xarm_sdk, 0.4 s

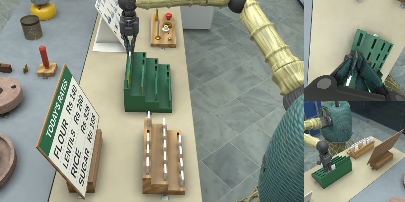R 800 -456 176, -1 0 -100, -98 -20 1, 6. Camera 459 763 1027, 14 -72 -68, -98 -21 2
arm.set_servo_cartesian([800.0, -456.3, 176.3, 179.5, 0.1, -78.4])
arm.set_gripper_position(48)

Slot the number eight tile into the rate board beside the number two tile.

arm.set_servo_cartesian([799.8, -456.6, 175.7, 179.5, 0.0, -78.4])
arm.set_gripper_position(235)
